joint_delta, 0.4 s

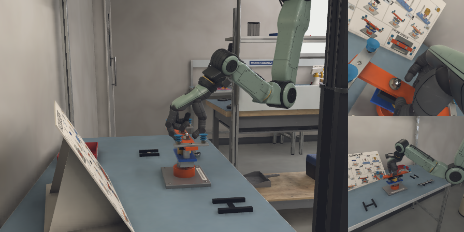R joints -46 7 111 -22 -88 33, 482 325 146, 0 0 -100, 99 13 0, 23, tips 23 28 138, 22 89 143, 7 53 104, -13 48 80. Torso joints 793. Base. Camera 426 1383 389, 9 -98 -17, -100 -9 -1

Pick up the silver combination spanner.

R500500499500500500592t498459509i508536506m501572545r500500500 B500500500
